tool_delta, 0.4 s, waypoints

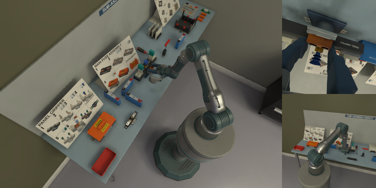R 138 1237 898, -72 52 45, -52 1 -85, 55. Base. Camera 1334, 5 88 47, 100 -6 0

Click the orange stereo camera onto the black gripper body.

R515502508499501501490 B500500500
